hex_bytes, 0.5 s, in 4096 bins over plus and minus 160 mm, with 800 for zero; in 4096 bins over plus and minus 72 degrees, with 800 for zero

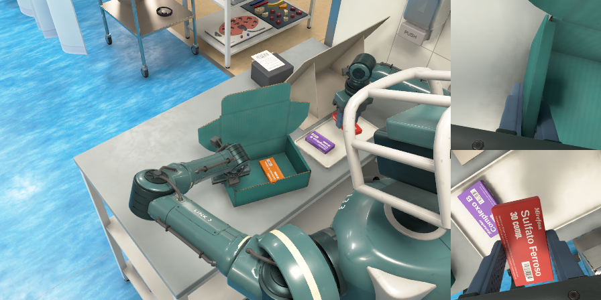R 375 918 969, 0 100 1, 92 0 38, 47. L -7 1003 806, -13 91 40, 95 0 32, 9. Base. Camera 1888, 0 73 68, 100 1 0

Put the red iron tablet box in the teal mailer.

6601937727FF80283BA19800800800800800800F5F800800800
